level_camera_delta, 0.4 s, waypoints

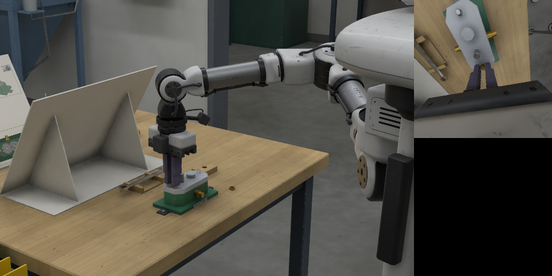R -78 611 1470, 0 100 0, 72 0 -69, 12. Base. Camera 683, 0 33 94, 100 0 0

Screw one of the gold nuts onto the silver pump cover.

R500501500500506500515 B500500500
